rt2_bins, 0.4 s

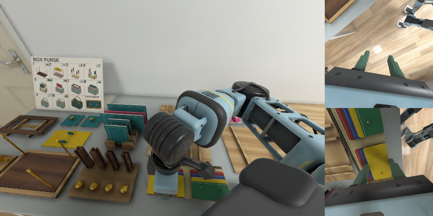R 325 -123 80, 0 0 -100, -82 57 0, 55. L 355 359 212, 0 0 -100, -98 -18 0, 52. Base. Camera 207 -43 465, 68 -39 -62, -50 -87 0

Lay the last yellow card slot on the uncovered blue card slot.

0 128 128 127 128 128 128 92 128 128 128 128 128 128 136 128 128 128
